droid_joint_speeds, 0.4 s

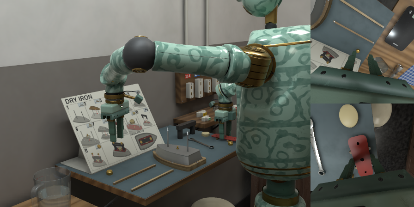R joints 74 71 -104 127 86 -81 97, 314 -302 20, -1 1 -100, -19 -98 -1, 48. L joints 111 47 -120 96 -105 84 24, 496 282 152, 0 0 -100, -7 100 0, 36. Torso joints 372. Base. Camera -249 1285 525, 49 -84 -21, -87 -50 -3

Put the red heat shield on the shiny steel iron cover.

[0.10, 0.02, 0.04, 0.09, 0.15, -0.14, 0.07, 0.60, 0.00, 0.00, 0.00, 0.00, 0.00, 0.00, 0.00, 0.68, 0.000, 0.000, 0.000, 0.000]
